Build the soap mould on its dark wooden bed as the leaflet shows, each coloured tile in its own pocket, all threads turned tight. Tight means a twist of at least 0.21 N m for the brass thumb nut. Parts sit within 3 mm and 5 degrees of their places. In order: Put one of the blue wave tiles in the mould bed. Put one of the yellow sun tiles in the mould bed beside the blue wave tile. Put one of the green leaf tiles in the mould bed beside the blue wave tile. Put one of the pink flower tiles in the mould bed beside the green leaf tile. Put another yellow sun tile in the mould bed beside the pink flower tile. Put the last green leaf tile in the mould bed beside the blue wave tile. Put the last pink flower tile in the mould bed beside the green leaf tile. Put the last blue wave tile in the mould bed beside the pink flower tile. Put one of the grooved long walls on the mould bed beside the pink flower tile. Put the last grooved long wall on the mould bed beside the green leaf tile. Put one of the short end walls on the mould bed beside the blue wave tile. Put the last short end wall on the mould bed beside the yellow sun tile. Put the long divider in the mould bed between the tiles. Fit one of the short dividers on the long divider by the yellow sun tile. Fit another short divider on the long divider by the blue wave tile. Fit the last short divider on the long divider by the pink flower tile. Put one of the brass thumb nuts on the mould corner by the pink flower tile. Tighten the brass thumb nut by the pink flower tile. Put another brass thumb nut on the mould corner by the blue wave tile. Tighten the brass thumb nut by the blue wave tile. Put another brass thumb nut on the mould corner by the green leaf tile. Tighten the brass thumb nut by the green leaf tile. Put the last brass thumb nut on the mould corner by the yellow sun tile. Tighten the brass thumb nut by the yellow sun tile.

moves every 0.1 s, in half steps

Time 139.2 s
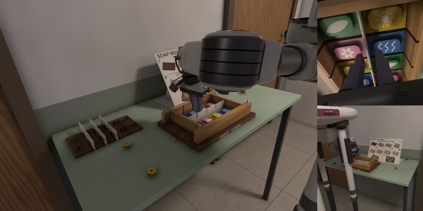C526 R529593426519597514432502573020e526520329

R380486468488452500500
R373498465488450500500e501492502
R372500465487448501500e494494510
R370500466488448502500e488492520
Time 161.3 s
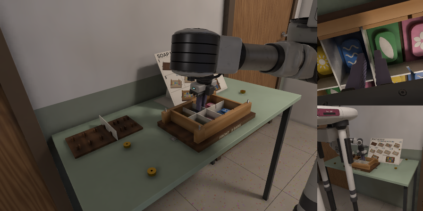C526 R537601439494599510580499560015e514521350

R495466498
R470450496
R441444492499500498505
R409456488496500497500
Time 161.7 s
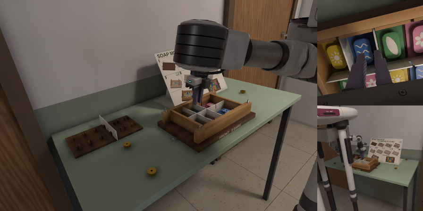C526 R531592439494599510580499560015e517517346

R388476486496500497500
R378492485496500497500
R375498484496500497500
R377500483496500497500
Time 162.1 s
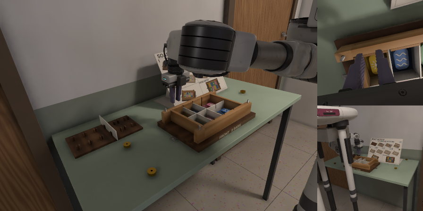C526 R506589436496600507580499560020e518518343

R378500485
R378500485497500499500
R375500484497500499500
R376500486497500499500
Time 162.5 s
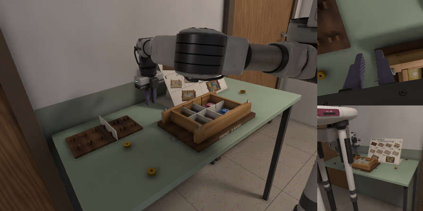C526 R480589432498600505580499560020e516521347

R376500486497500499500
R376500486497500499500
R378502485496500497500
R379508487
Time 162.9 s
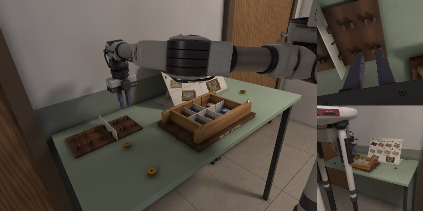C526 R454589429500600503580498560020e511525358

R384516488497500499500
R404528491
R428538494496500502500
R460538497
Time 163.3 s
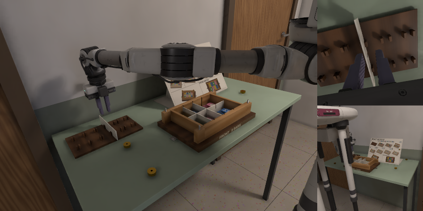C526 R433594427501600501580498560020e508532376

R482530501
R494516501
hold
hold
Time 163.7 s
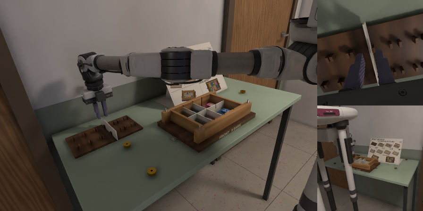C526 R431598427500600501580499560020e507534379

hold
R500514500
R500528500
R501534502498500501500
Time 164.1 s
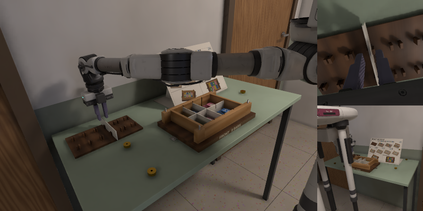C526 R431601427500600500580499560020e507535379

R501528502
R500516500
hold
R500502500
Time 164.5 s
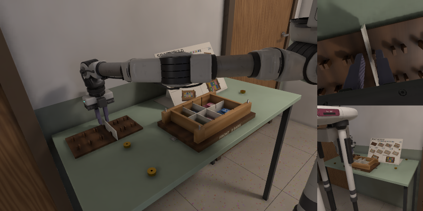C526 R431604427500600500580500560020e507537379

R501502502500500500480
hold
hold
hold
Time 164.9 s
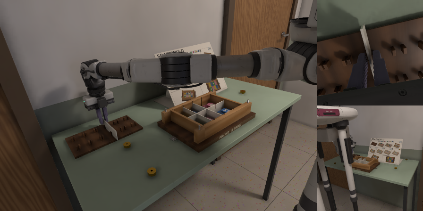C526 R431605427500600500580500560012e507537379

hold
hold
hold
hold
R500482500
